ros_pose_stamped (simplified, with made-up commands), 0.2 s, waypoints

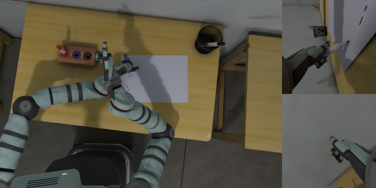R 589 -63 363, 43 88 19, 90 -41 -11, 0, tips 46 84 65, 19 40 48, 4 38 45. L 638 -166 43, 73 7 -68, -24 96 -16, 0, tips 54 -81 66, 19 -35 49, 4 -37 46. Base. Camera 362 -246 1398, 9 1 -100, 3 -100 0
right_pose: {position: {x: 0.5890, y: -0.0628, z: 0.3631}, orientation: {x: -0.556, y: -0.307, z: -0.631, w: 0.445}}
right_gripper: {position: 0.0000}
right_thumb: {thumb_x: 0.0457, thumb_y: 0.0839, thumb_z: 0.0654}
right_index: {index_x: 0.0192, index_y: 0.0398, index_z: 0.0480}
right_middle: {middle_x: 0.0038, middle_y: 0.0384, middle_z: 0.0453}
left_pose: {position: {x: 0.6378, y: -0.1656, z: 0.0431}, orientation: {x: -0.145, y: 0.906, z: -0.023, w: 0.397}}
left_gripper: {position: 0.0000}
left_thumb: {thumb_x: 0.0537, thumb_y: -0.0807, thumb_z: 0.0664}
left_index: {index_x: 0.0188, index_y: -0.0350, index_z: 0.0494}
left_middle: {middle_x: 0.0038, middle_y: -0.0373, middle_z: 0.0462}
base: {forward: 0.0000, left: 0.0000, turn_left: 0.000}

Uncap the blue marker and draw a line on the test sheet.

right_pose: {position: {x: 0.5892, y: -0.0629, z: 0.3629}, orientation: {x: -0.556, y: -0.307, z: -0.631, w: 0.445}}
right_thumb: {thumb_x: 0.0462, thumb_y: 0.0841, thumb_z: 0.0653}
right_index: {index_x: 0.0194, index_y: 0.0433, index_z: 0.0458}
right_middle: {middle_x: 0.0039, middle_y: 0.0428, middle_z: 0.0431}
left_pose: {position: {x: 0.6458, y: -0.1643, z: 0.0424}, orientation: {x: -0.145, y: 0.905, z: -0.022, w: 0.399}}
left_thumb: {thumb_x: 0.0535, thumb_y: -0.0806, thumb_z: 0.0667}
left_index: {index_x: 0.0197, index_y: -0.0388, index_z: 0.0470}
left_middle: {middle_x: 0.0048, middle_y: -0.0393, middle_z: 0.0442}
